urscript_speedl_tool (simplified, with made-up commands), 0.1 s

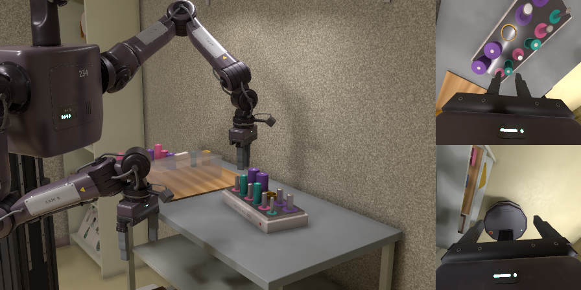R -191 551 1153, 0 100 0, -45 0 -89, 110. L 79 463 1542, 0 100 0, -45 0 -89, 31. Base. Camera 605, 0 25 97, 100 0 0

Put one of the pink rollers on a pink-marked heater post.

right: speedl(in_tool([0.000, 0.000, 0.000, 0.00, 0.00, 0.00]), a=5)
right: rq_move(0)
left: speedl(in_tool([0.004, -0.002, -0.022, 0.00, 0.00, 0.00]), a=5)
left: rq_move(184)
set_base([0.000, 0.000, 0.00])
